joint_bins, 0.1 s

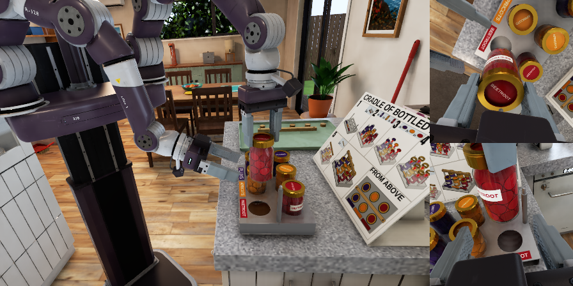R joints -38 33 68 67 1 -55 0, 486 135 175, 74 55 -38, 60 -80 0, 80. L joints -2 37 22 72 0 49 152, 541 173 253, 0 0 -100, 50 86 1, 56. Torso joints 946. Base. Camera 812 -250 480, -64 64 -43, 72 69 -6

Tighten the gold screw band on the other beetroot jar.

128 128 128 128 128 128 128 218 128 126 127 129 128 131 143 121 128 128 128 128
